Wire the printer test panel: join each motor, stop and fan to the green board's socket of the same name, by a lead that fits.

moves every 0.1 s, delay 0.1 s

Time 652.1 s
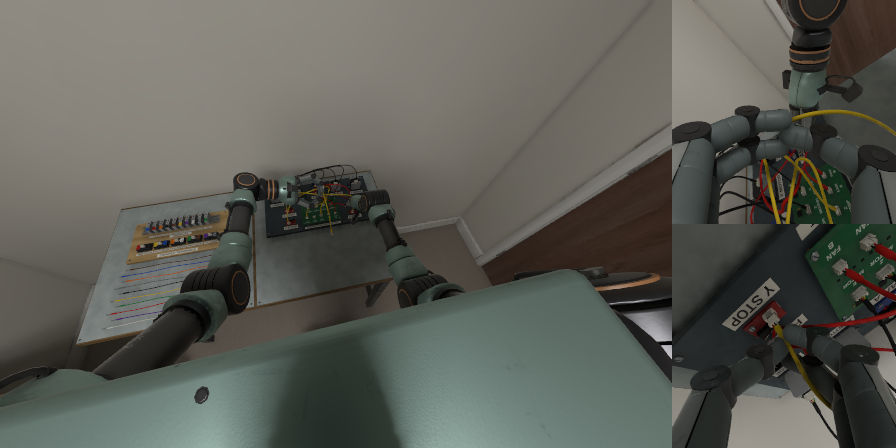C559 R519688382481584551413461531000t500495645i512507647m488504646e549625276 L490645366593531521497561421000t500506630i512497630m488497631e444610276

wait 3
R501504498t500506497i500493497m500496498
R502506498t500511495i500489496m500493497
R503507497t500515492i500486494m500489495
R503507497
R502507497
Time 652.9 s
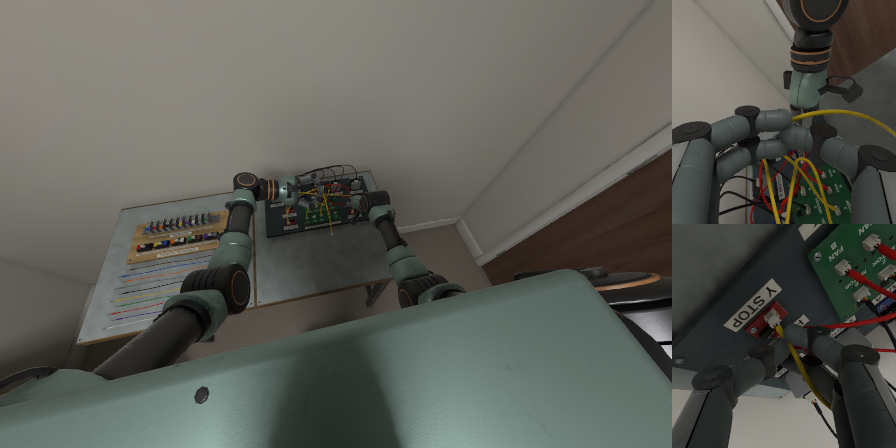C559 R520689382480584551414461531000t500497644i512508647m488503645e549625276 L490645367593531521497561421000t500506630i512497631m488497631e444610277

hold
hold
R502508498t500511494i500486494m500492496
R503510498i500487495
R503511497t500510495m500493497
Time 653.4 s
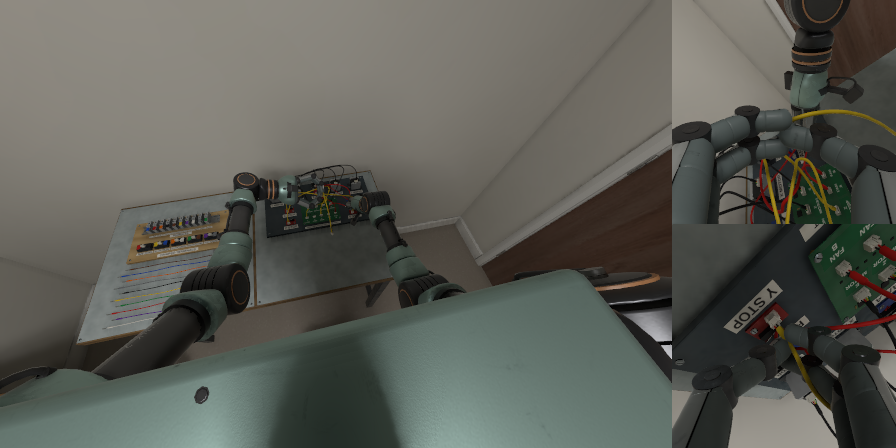C559 R520689382480583552414460531000t500497644i512508647m488503645e549625276 L490645367593531521497561421000t500505630i512497631m488497631e444610277

R503512497t500509495i500488495
Rt500508496m500493497
Rm500493497
Ri500487495m500493497
hold
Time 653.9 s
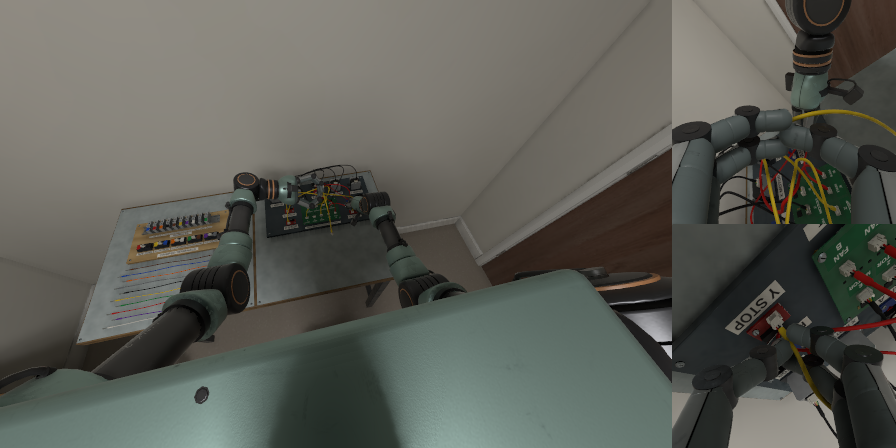C559 R520690382480583552414460531000t500499643i512510647m488504645e550625276 L490645367593531521497561421000t500505630i512497631m488497631e443610277

Rt500506497m500494497
R502506496t500505498i500488496m500494498
R501503497t500504498i500489496m500495498
R501500498
R500498499t500504498i500489496m500495498
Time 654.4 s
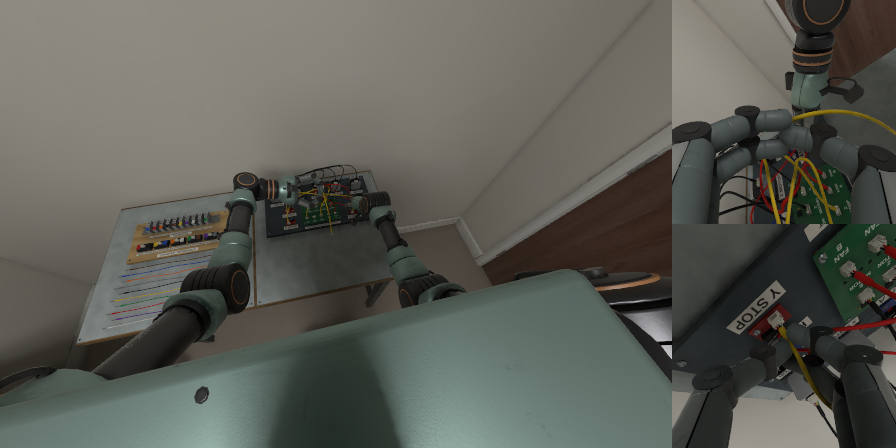C559 R520690382480584551414461531000t500498643i512510647m488504646e550625276 L490645367593531521497561421000t500505630i512497631m488497631e443610277

R500498499t500500499i500494497m500499499
Rt500491501i500502498m500507500 L500499498
Rt500485502i500507499m500513501
Rt500485502i500508500m500514501
hold
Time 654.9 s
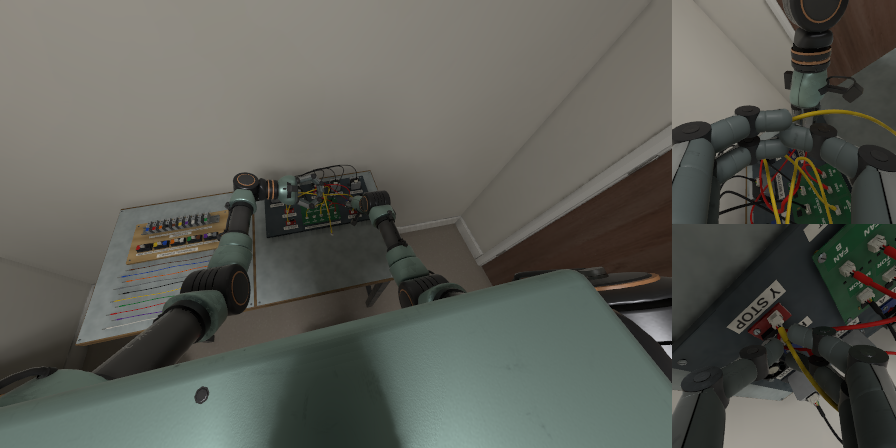C559 R520690381481584550413461532007t500488645i512513646m488511646e549625275 L490645366593531521497561421000t500505630i512497631m488497631e443610276

Rt500496500m500504500
hold
hold
hold
hold
hold
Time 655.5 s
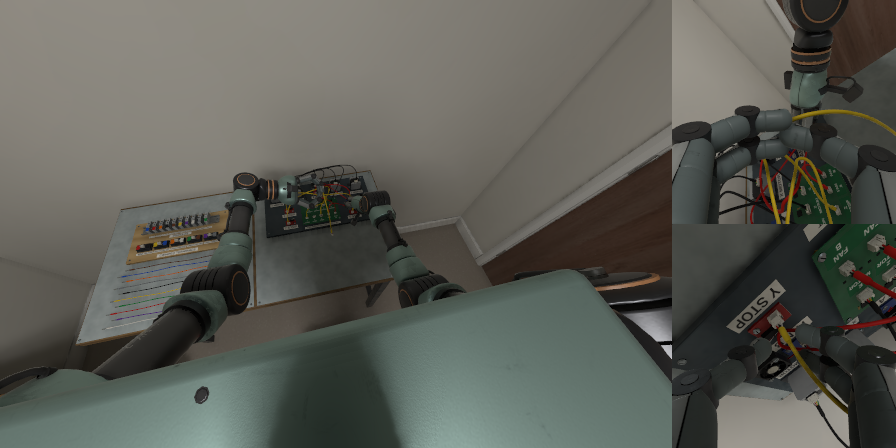C559 R520690381481584551413461532019t500481645i512517647m488518646e549625275 L490645366593531521497561421000t500506630i512497631m488497631e443610276

hold
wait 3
R498497501
R497495503t500503500i500496500m500497500
R498495502t500504500i500495500m500496500
Rt500504500i500495500
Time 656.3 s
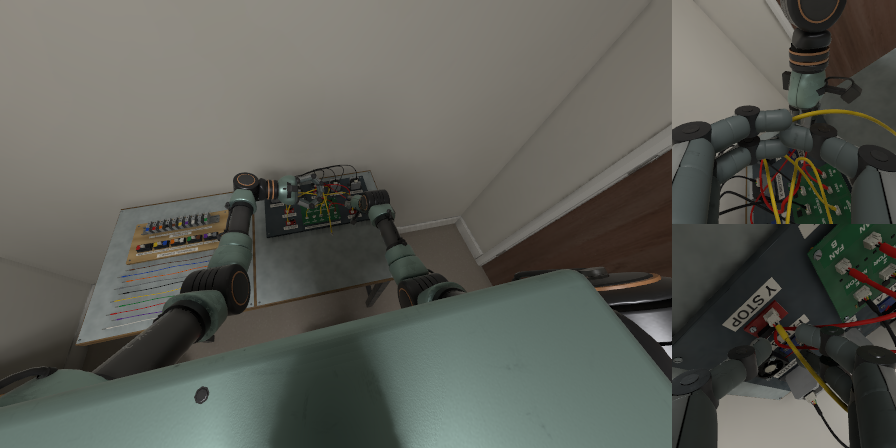C559 R519689382481584551413461531018t500482645i512517647m488517646e549625276 L490645366593531521497561421000t500506630i512497630m488497631e443610276

Rt500504500i500495500m500496500
Rt500504500i500495500m500496500
Rt500504500i500495500
Rt500504500i500495500m500496500
Rt500504501i500495500m500496501
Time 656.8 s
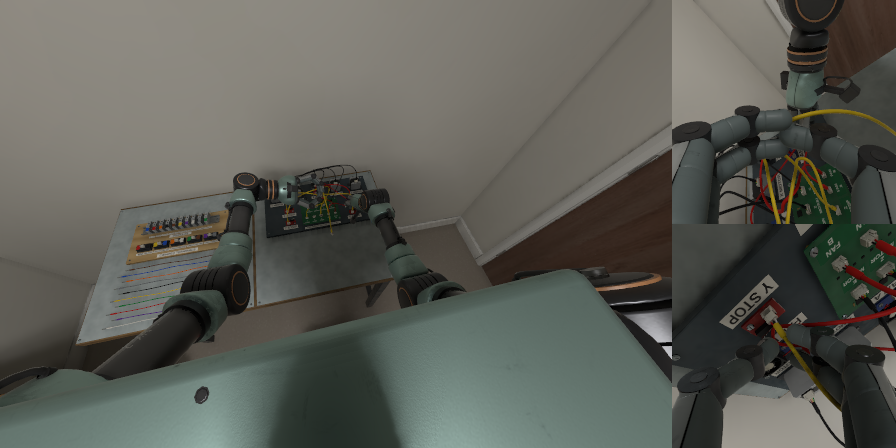C559 R519688382481584551413461531005t500488645i512510647m488512646e549625276 L490645366593531521497561421000t500506630i512497631m488497631e443610276

Rt500504501i500494500m500496501
Rt500505500i500494500m500495500
Rt500506500i500499500m500494500
Rt500501499i500499499m500494499
Rm500494500
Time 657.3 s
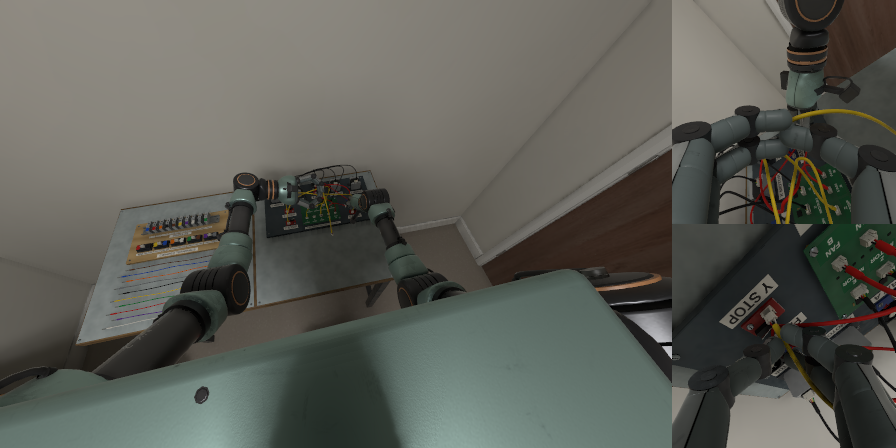C559 R519688382481584551413461531000t500492646i512506648m488506647e549625276 L490645366593531521497561421000t500506630i512497631m488497631e443610276

R500500498t500505498i500493498m500497499
Rt500509497i500491497m500496498
R500500498
R500500498
hold
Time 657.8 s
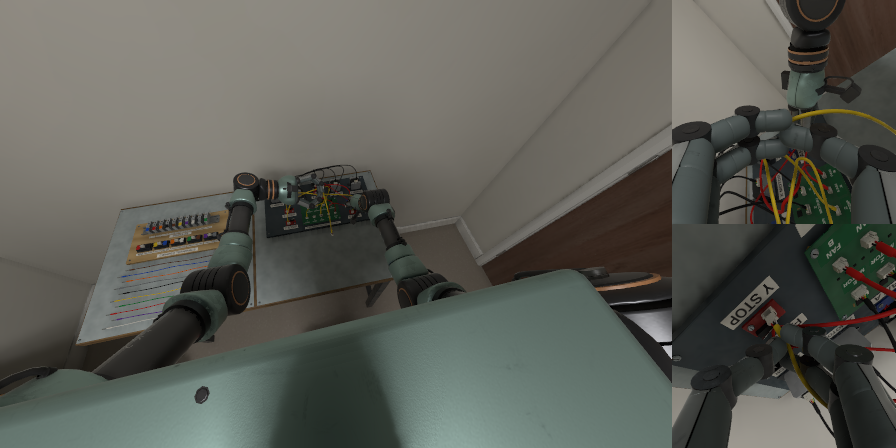C559 R519688382481584551413461531000t500494646i512505648m488502646e549625276 L490645366593531521497561421000t500506630i512497631m488497631e443610276

hold
R500499499
Ri500492497
Rt500502498i500496498m500501499
Rt500495499i500504498m500508500
Rt500490500i500509499m500512501
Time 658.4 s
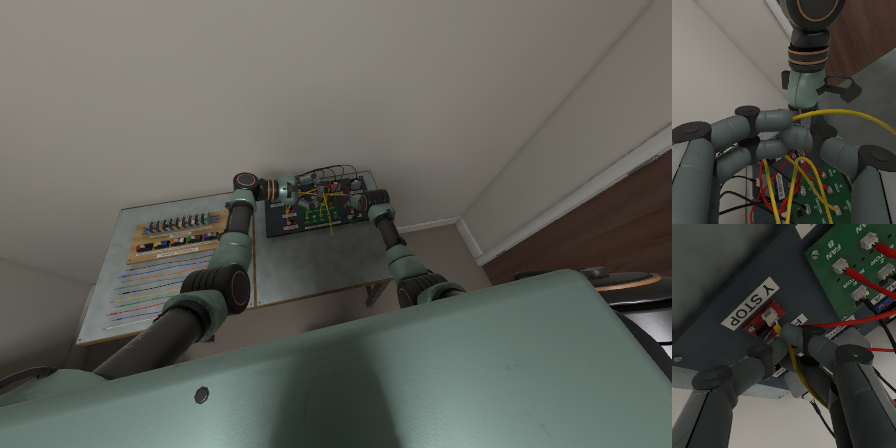C559 R519688382481584551413461531000t500494646i512506648m488503646e549625276 L490645366593531521497561421000t500506630i512497631m488497631e443610276

Rt500489500i500510499m500512501
hold
Rt500497500m500504500
Ri500501500
hold
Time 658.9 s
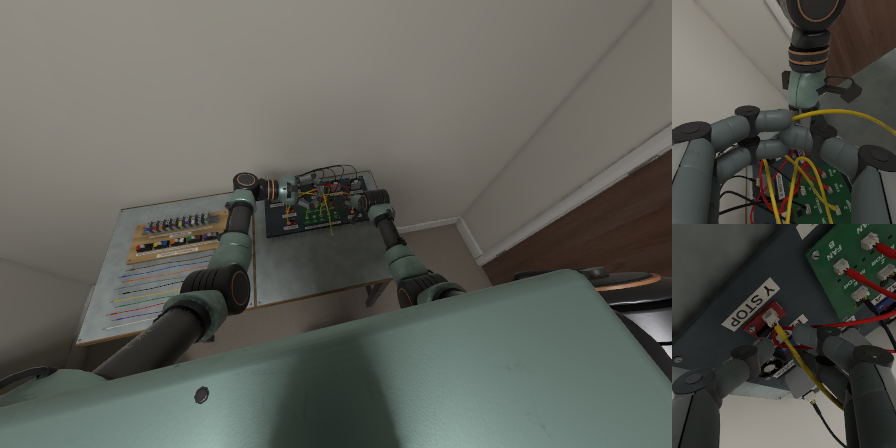C559 R519689382481584551413461532015t500483646i512515646m488515647e549625276 L490645366593531521497561421000t500506630i512497631m488497631e443610276

hold
hold
hold
hold
hold
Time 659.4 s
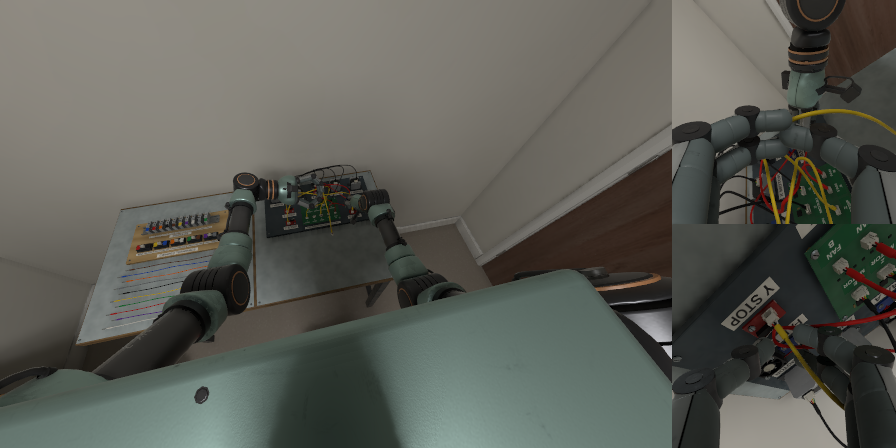C559 R519689382481584551413461532015t500484646i512515646m488515647e549625276 L490645366593531521497561421000t500506630i512497631m488497631e443610276

R498498502
R497498505
hold
hold
hold
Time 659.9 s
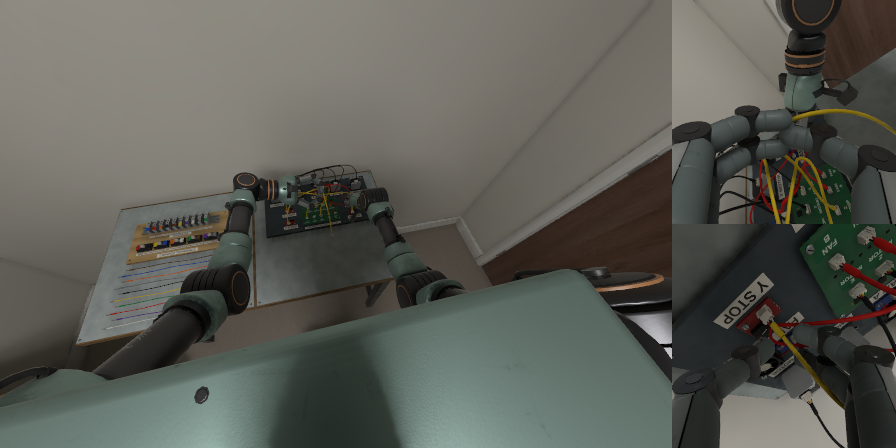C559 R518688383481584551413461532015t500484646i512515646m488515647e548624277 L490645366593531521497561421000t500506630i512497631m488497631e443610276

R500498499
hold
hold
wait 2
Rm500499500
hold
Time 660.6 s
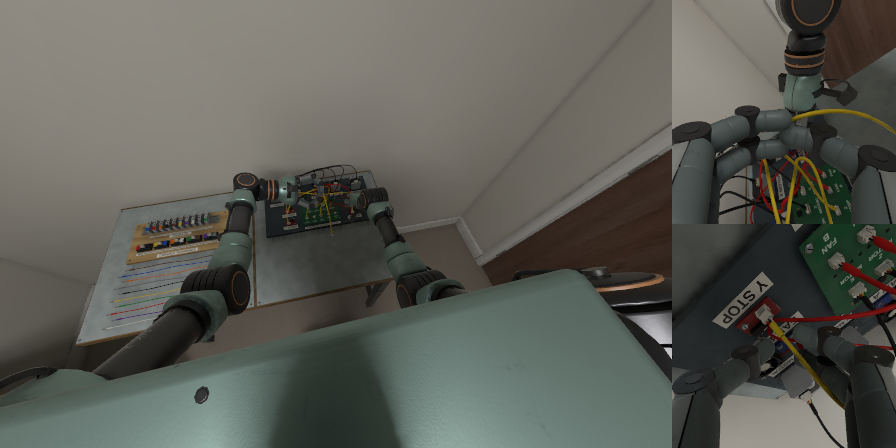C559 R518688384481584551413461531015t500484646i512515646m488515647e548624277 L490645366593531521497561421000t500506630i512497631m488497631e443610276

hold
hold
Rm500501500
hold
hold
hold
Rm500501500
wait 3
Rm500501500
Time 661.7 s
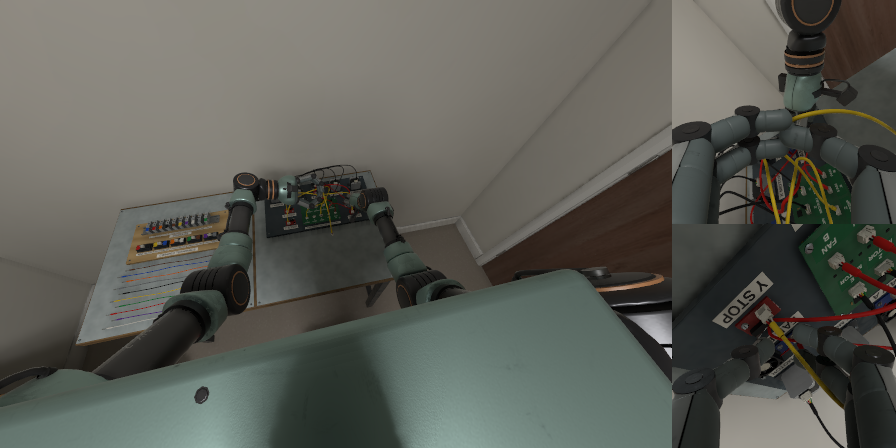C559 R518688384481584551413461531014t500484646i512515646m488515647e548624277 L490645366593531521497561421000t500505630i512497631m488497631e443610276

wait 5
R499499500
R498499501t500505500i500496500m500496500
Rm500495500
Rt500505500i500495500
Rt500505500i500495500m500495500
R501499499t500505500i500495500m500495500
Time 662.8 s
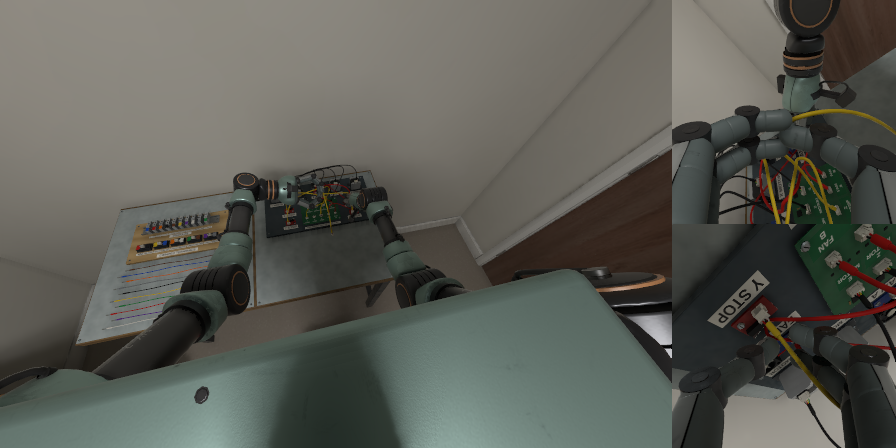C559 R518688384481584551413461531007t500488646i512512646m488512647e548624278 L490645366593531521497561421000t500505630i512497631m488497631e443610276

Rt500505500i500495500m500495500
Rt500505500i500495500m500494500
Rt500505500i500495500m500494500
Rt500506500i500494500m500494500
R502499495i500494499m500494499
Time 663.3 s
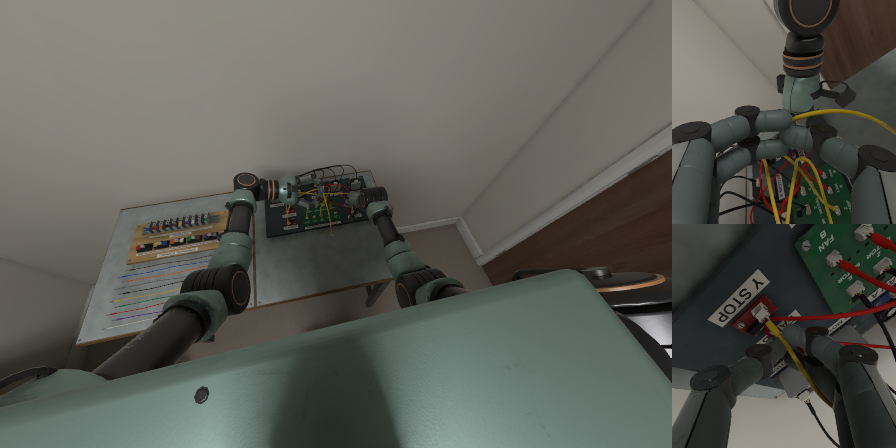C559 R518688384481584551413461531000t500494646i512507647m488506647e548624278 L490645366593531521497561421000t500505630i512497631m488497631e443610276

R504500492t500505498i500495498
R503500493t500509496i500491497m500493497
Ri500491496m500493497
R500501497
R500501498
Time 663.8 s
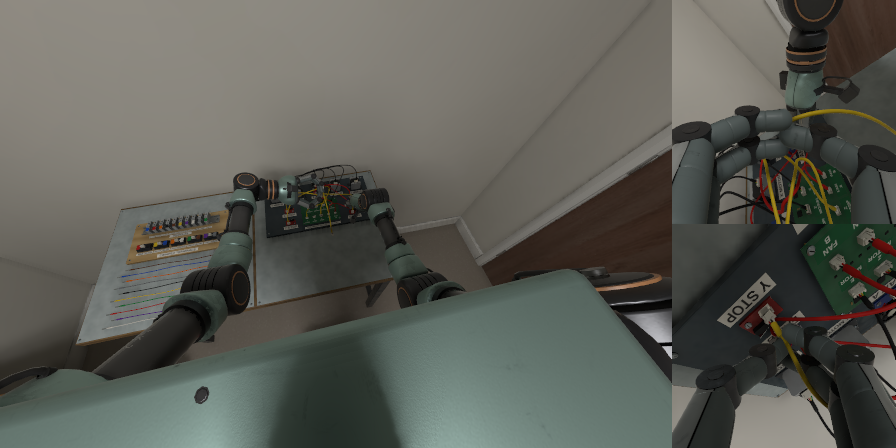C559 R519688383481584551413461531000t500496646i512506648m488504647e549625276 L490645366593531521497561421000t500505630i512497631m488497631e443610276

hold
hold
hold
R500500498
R500498499
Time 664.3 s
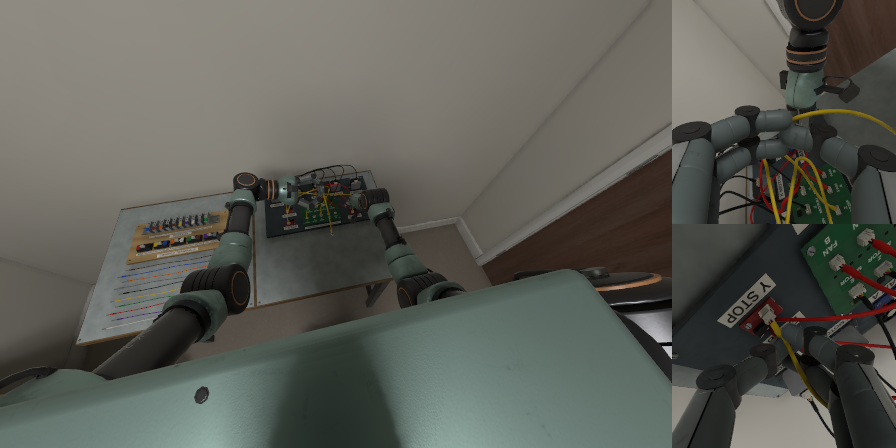C559 R519688383481584551413461531000t500496646i512506648m488504647e549625276 L490645366593531521497561421000t500506630i512497630m488497631e443610276

R500496499
R500493499t500507497i500492497
R500494498t500506497i500493497m500495498
hold
hold
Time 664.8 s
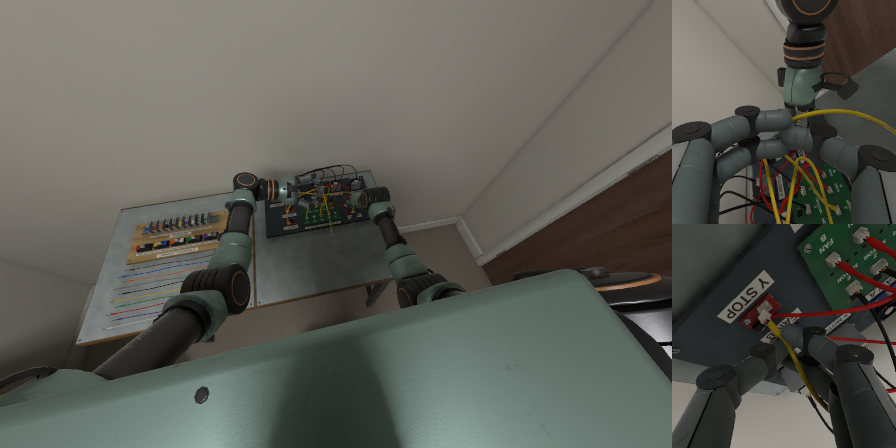C559 R519686382481584551413461532000t500496646i512506648m488504647e549625276 L490645366593531521497561421000t500506630i512497630m488497631e443610276

hold
R500498498504505502500i500494498
R500498497507510504500
R499499495509512504500
R499498496509512504500
R499498496509511505500
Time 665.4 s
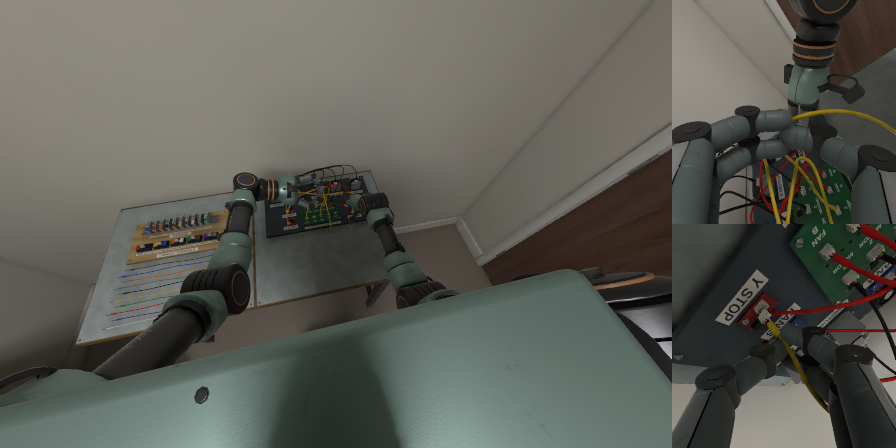C559 R519686382484579559419455538000t500496646i512505648m488504647e548626271 L490645366593531521497561421000t500506630i512497630m488497631e443610276

R500498497508511505500
R500499498505507503500
hold
R500499499
hold
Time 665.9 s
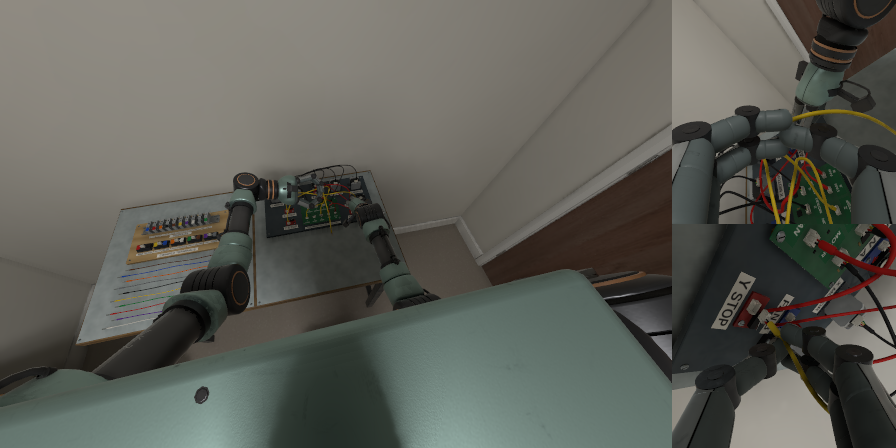C559 R519685381488571569428446543000t500496646i512505648m488504647e546627265 L490645366593531521497561421000t500506630i512497630m488497631e443610276

hold
R501501498501500499500
R502503498501500498500
R501505498
R500503499
R500503499
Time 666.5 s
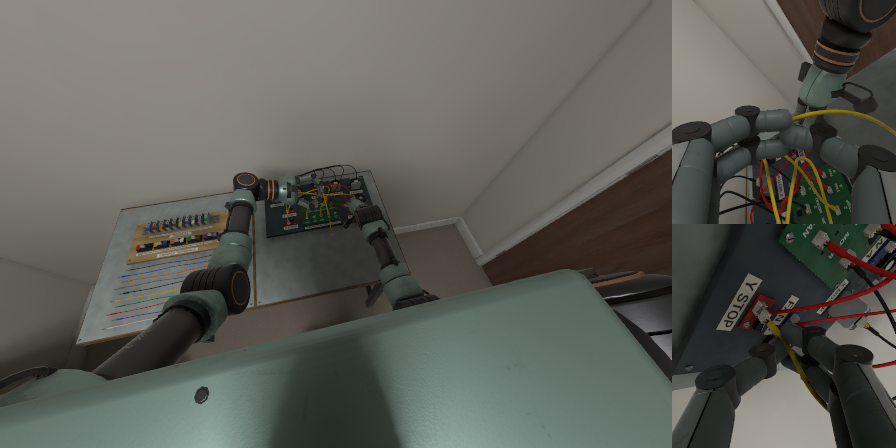C559 R519687381489571569427447543000t500496646i512505648m488504647e545627265 L490645366593531521497561421000t500506630i512497630m488497631e443610276

R501503499
hold
hold
R500500498
hold
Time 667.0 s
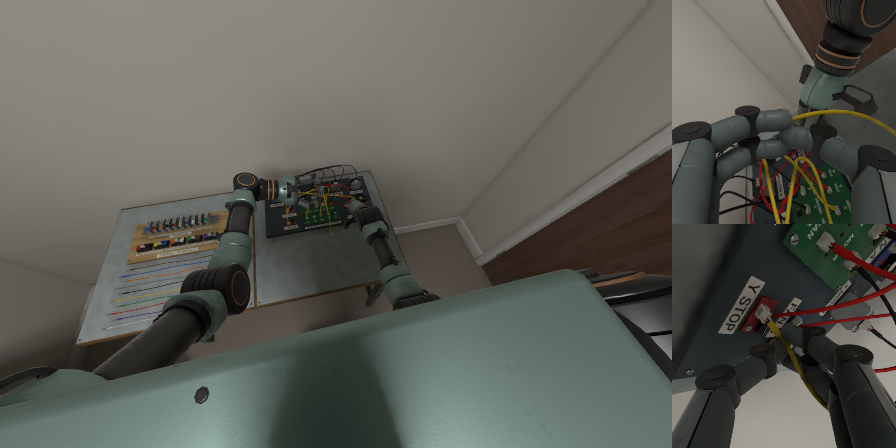C559 R519688381489571570427447543000t500496646i512505648m488504647e546627265 L490645366593531521497561421000t500506630i512497630m488497631e443610276

Rt500507497i500493497
Rt500508497m500494498
R500497499m500494497
R500495499i500492497
R500495500t500507497i500493497
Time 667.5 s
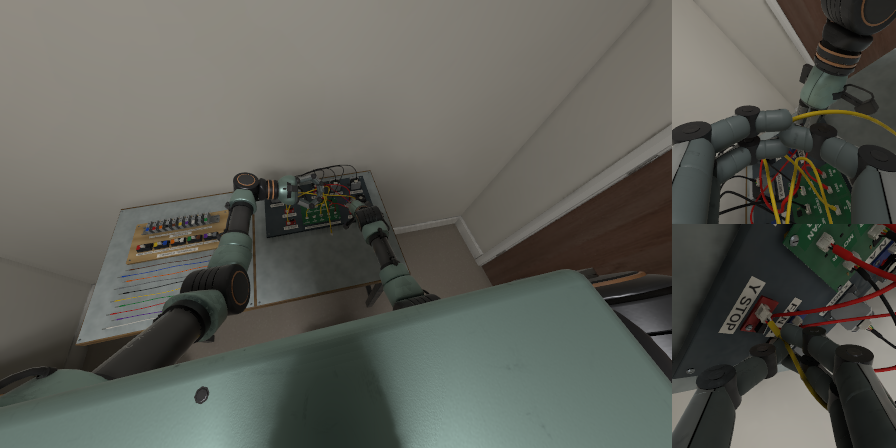C559 R519687381489571569427447543000t500496647i512505648m488503647e546627265 L490645366593531521497561421000t500506630i512497630m488497631e443610276

R499497501t500506497m500495498
R499499501
R500501500
R501503499
R501502498
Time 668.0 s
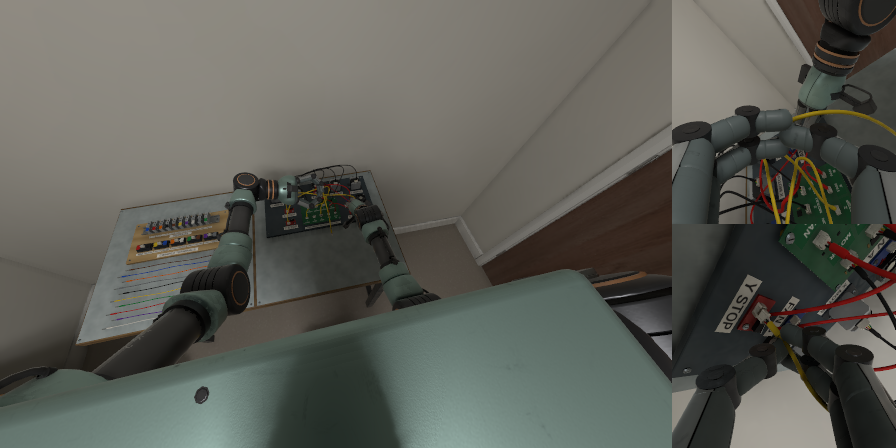C559 R519687382489571569427447543000t500496646i512505648m488503647e545627266 L490645366593531521497561421000t500506630i512497630m488497631e443610276

R500502498
R500501498t500507497
hold
Rt500508496i500492497m500494497
hold
hold
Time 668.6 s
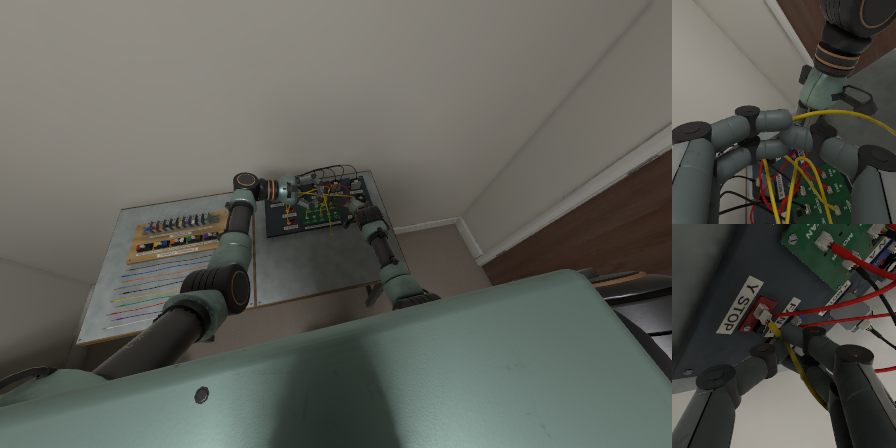C559 R519688382489571570427447543000t500497646i512505648m488503647e546627266 L490645366593531521497561421000t500506630i512497630m488497631e443610276

R501502498t500509496i500491496m500493497
R501504498t500511494i500489495m500491496
R501505498
R501505498
R501506497
R502507497
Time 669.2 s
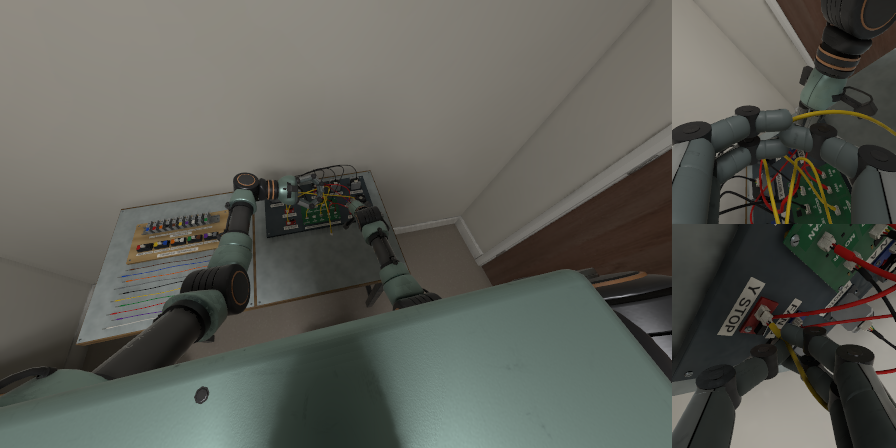C559 R519688382489571570427447542000t500498645i512506648m488503647e546627266 L490645366593531521497561421000t500506630i512497630m488497631e443610276

R502507497
hold
hold
R501508497t500512494i500487494m500489495
R502509497i500486494
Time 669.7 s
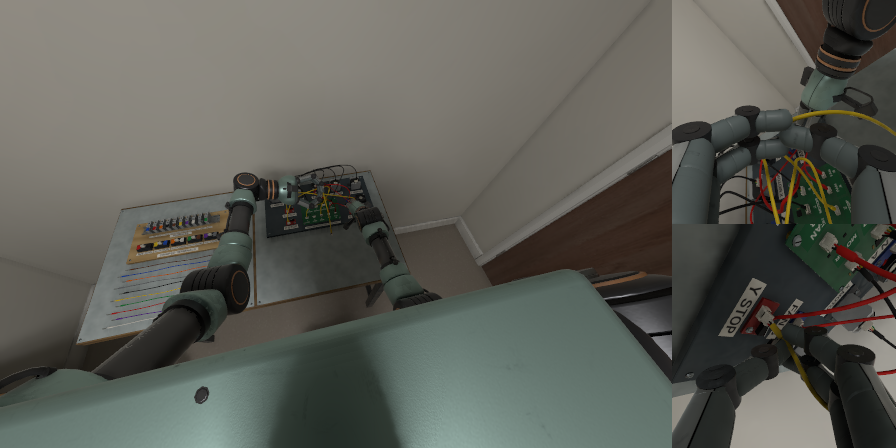C559 R519689382489570570427446542000t500498645i512506648m488503647e546627266 L490645367593531521497561421000t500506630i512497630m488497631e444610277

R502509497
hold
hold
R502509497t500512494i500485494m500488494
R503509498
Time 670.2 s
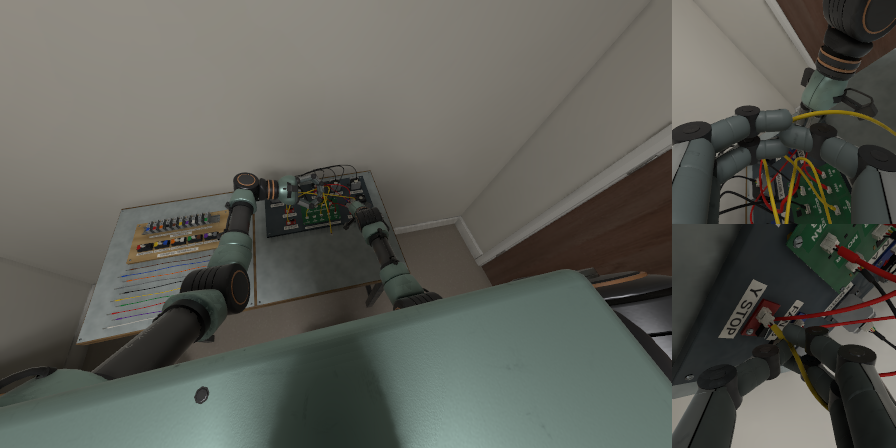C559 R519689382489570570427446542000t500500644i512507648m488503647e546627267 L490645367593531521497561421000t500505630i512497630m488497631e444610277

R503509497
hold
hold
hold
R501499499t500509495i500491496m500489495
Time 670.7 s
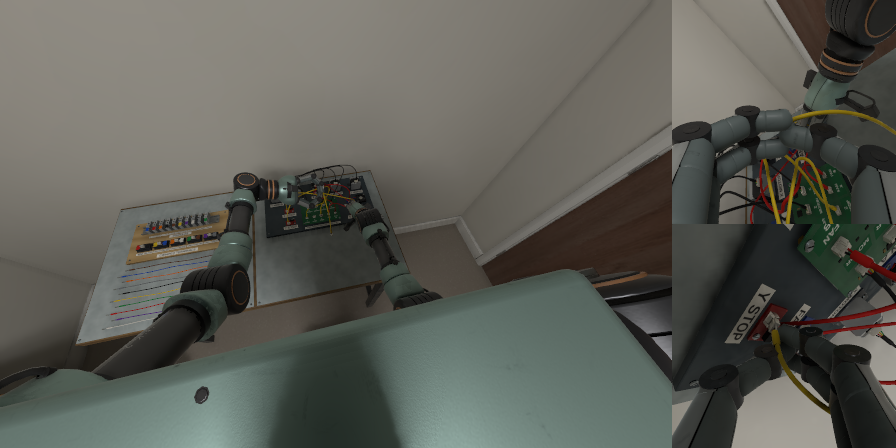C559 R520691381489571570427447543000t500501644i512502647m488504647e546627266 L490645366593531521497561421000t500505630i512497630m488497631e443610276

R501498499t500508496
Rt500502498i500496498m500495497
R500499499t500491500i500506499m500505499
Rt500483501i500513500m500512499
Rt500483501i500514500m500513500
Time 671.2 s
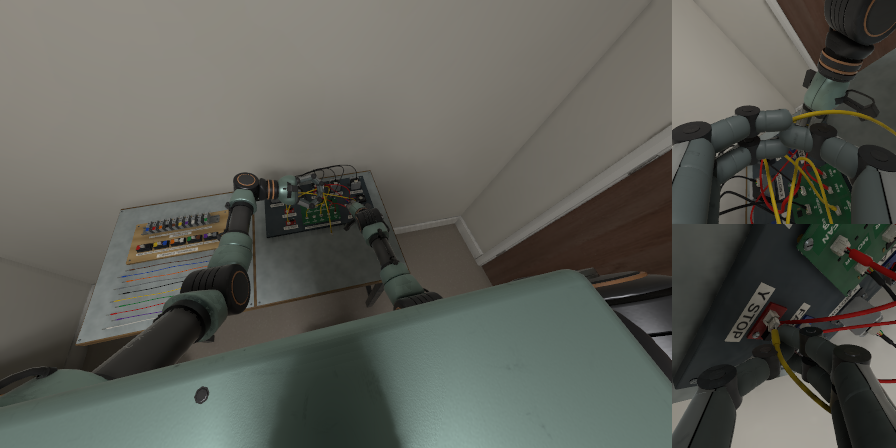C559 R520691381489571570427447543000t500499644i512503646m488505647e546627266 L490645366593531521497561421000t500505630i512497630m488497631e444610276

hold
Rm500505500
Ri500502500m500501500
hold
hold
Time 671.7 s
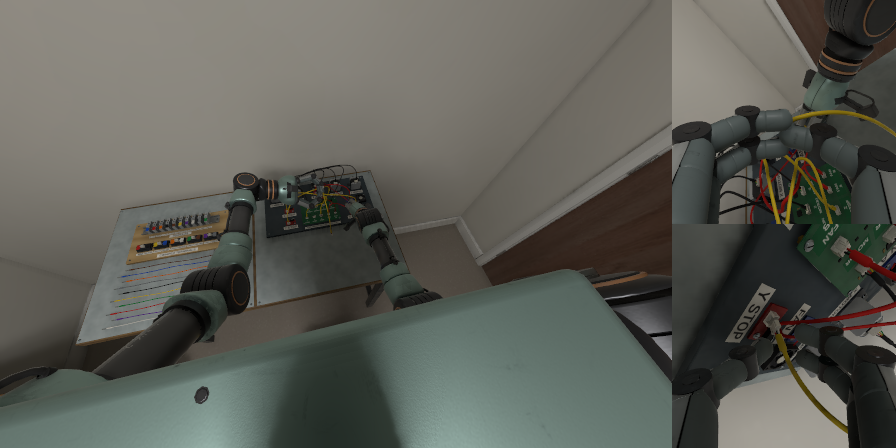C559 R520691381489571569427447543017t500482645i512517646m488517646e546627266 L490645366593531521497561421000t500505630i512497630m488497631e443610276

hold
hold
hold
hold
hold
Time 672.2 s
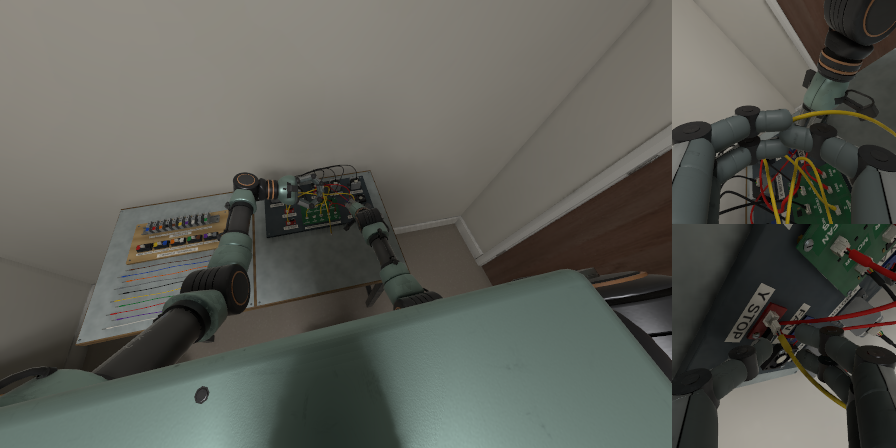C559 R520691381489571569427447543017t500482645i512517646m488517646e546627266 L490645366593531521497561421000t500505630i512497630m488497631e443610276

hold
hold
hold
hold
hold
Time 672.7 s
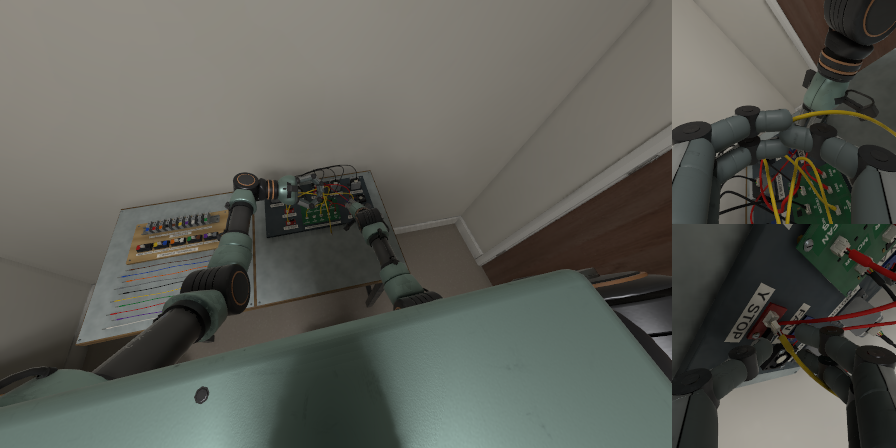C559 R520691381489571569427447543017t500482645i512517646m488517646e546627266 L490645366593531521497561421000t500505630i512497630m488497631e443610276

hold
hold
hold
hold
hold
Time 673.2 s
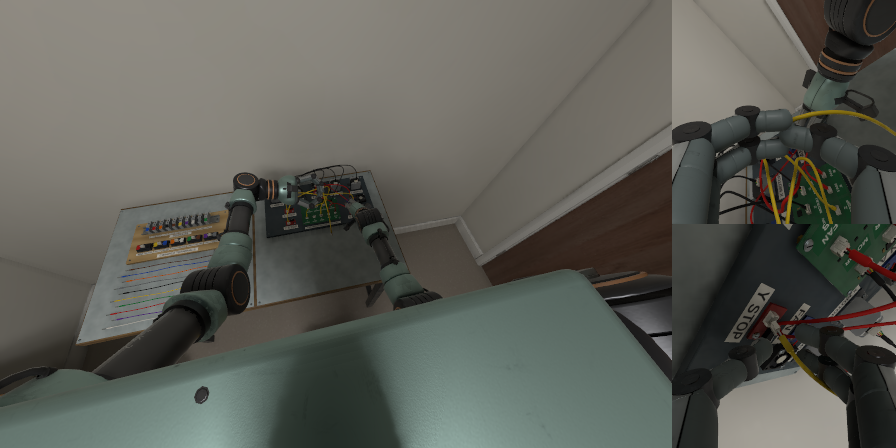C559 R520691381489571569427447543017t500482645i512517646m488517646e546627266 L490645366593531521497561421000t500505630i512497630m488497631e443610276

R501497500499493500500m500501500
R502496501498486500500
R503495502497483499500
R502494502497482499500
R502494502497482499500
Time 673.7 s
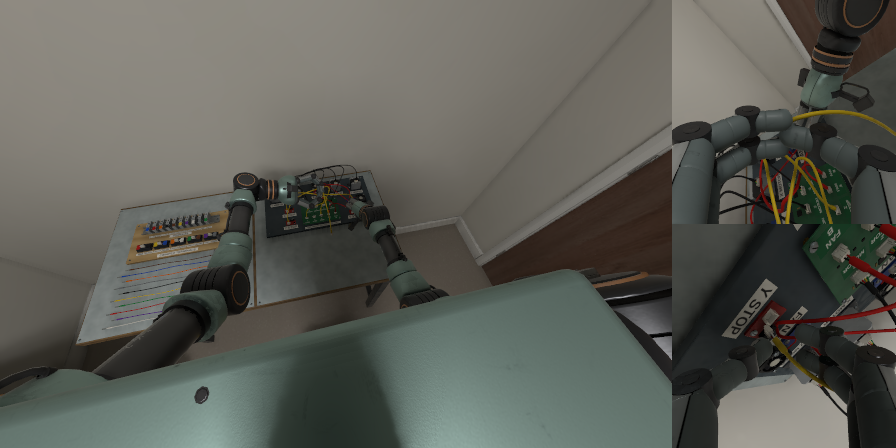C559 R520690382479573565421449532018t500482645i512517646m488517647e550627268 L490645366593531521497561421000t500505630i512497630m488497631e444610276

R502495502497482499500
R501495502497483500500
R501495501497482500500
R501495501497482499500
R500496501497482499500
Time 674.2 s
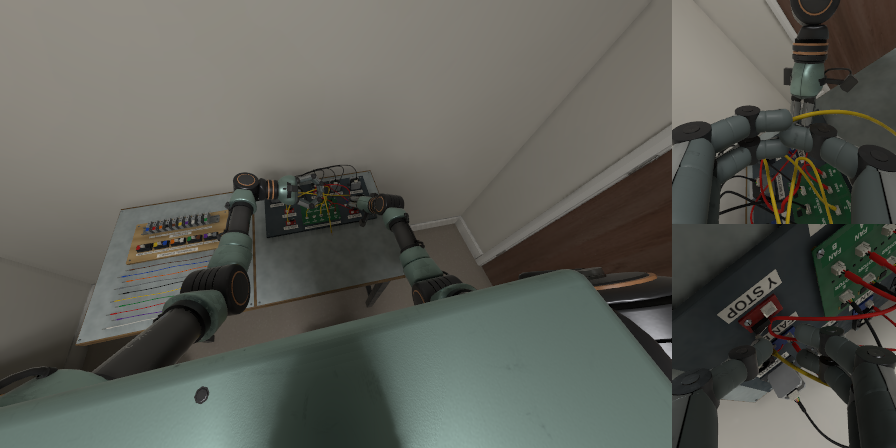C559 R520688383462577552413451509018t500482645i512517646m488517647e558625276 L490645366593531521497561421000t500506630i512497630m488497631e443610276

R500497502497482499500
R500499501497482499500
R500499501497483499500
R500499500497483499500
R500498500497482499500
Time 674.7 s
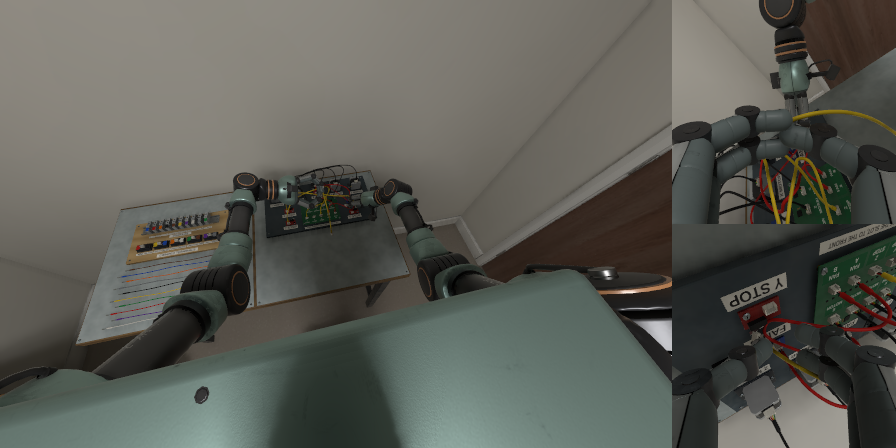C559 R520688383449580533414452484018t500482645i512517646m488518647e560620287 L490645366593531521497561421000t500506630i512497630m488497631e443610276

R500498500497482499500
R499498501497483499500
R499499500497484500500
R499498500498489500500
hold
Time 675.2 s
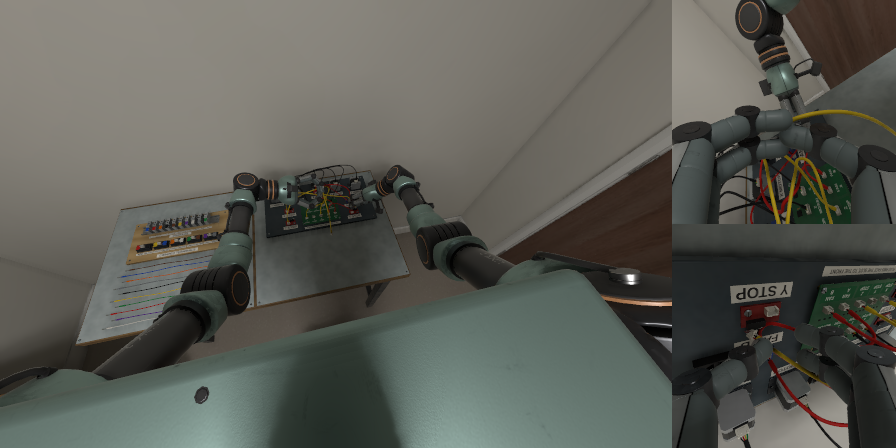C559 R520688384443581512422451460018t500482645i512517646m488518647e559610303 L490645366593531521497561421000t500506630i512497630m488497631e443611276

hold
R500498497
hold
hold
hold
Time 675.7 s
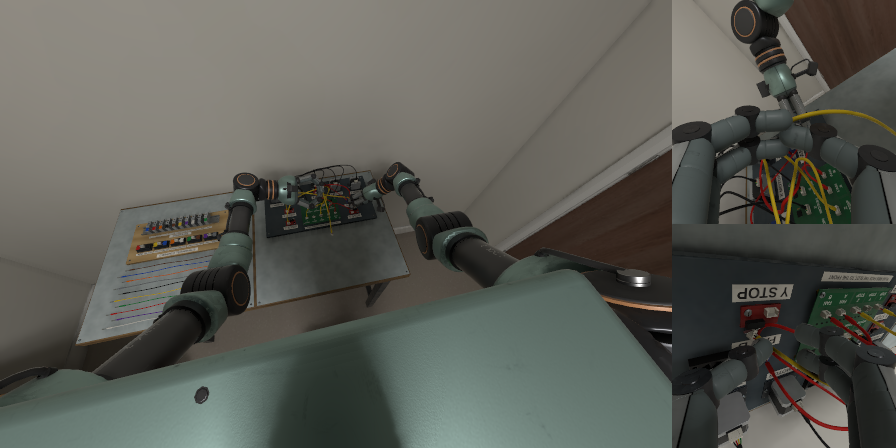C559 R520688384443581509424451458018t500482645i512517646m488518647e558608305 L490645366593531521497561421000t500506630i512497630m488497631e443611276

hold
hold
R502498497503495495500t500499500i500501500
R505499497506491490500
R506499497508489488500
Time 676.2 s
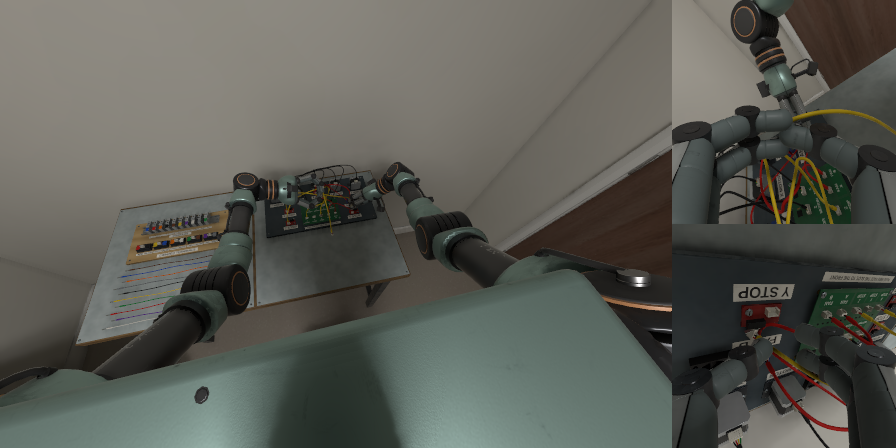C559 R520688384445583509423453456018t500482645i512517646m488518647e558608305 L490645366593531521497561421000t500506630i512497630m488497631e443610275

R506500496508488488500
R503499497508488488500
R500499498508488488500
R497498498508488488500
R497498498507489489500
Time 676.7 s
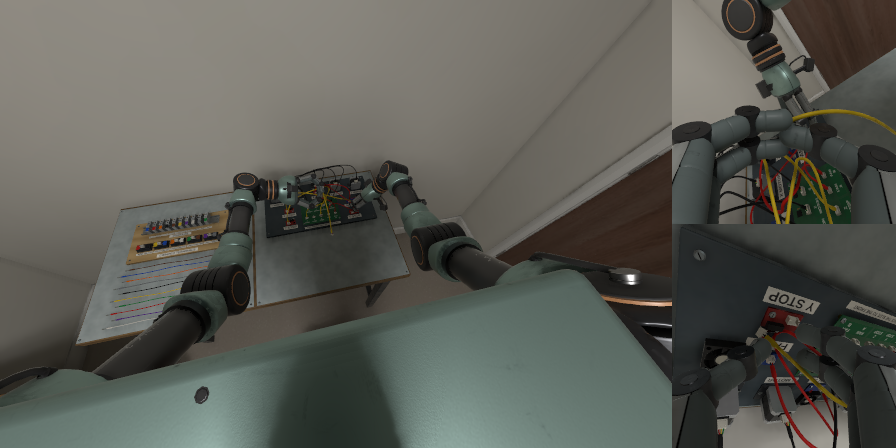C559 R523688383461591511428477435019t500481645i512518646m488518647e556612300 L490645366593531521497561421000t500506630i512497630m488497631e443611276

R496500500504493493500
R494501504
R494501507
R495502506
R496501503
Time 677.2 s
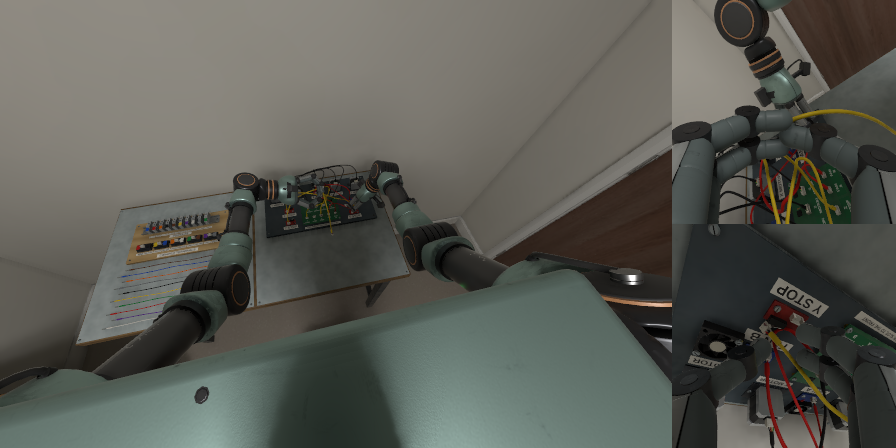C559 R521689385469594513433489426019t500481645i512518646m488518647e551611301 L490645366593531521497561421000t500506630i512497630m488497631e443610276

R498499500
hold
hold
hold
hold
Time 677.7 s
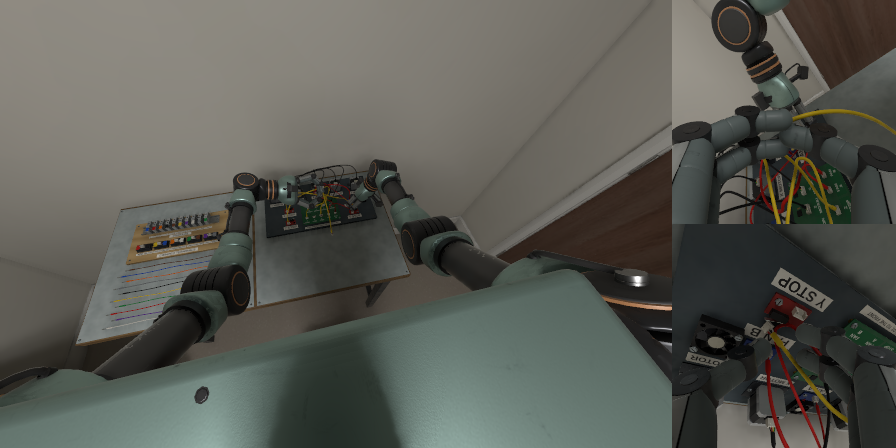C559 R520689386469594514433489426019t500481645i512518646m488518647e551609303 L490645366593531521497561421000t500506630i512497630m488497631e444611276

R496501502501500496500
R492502505502500492500
R489501505502500490500
R492501503502500490500
R495500501502500490500
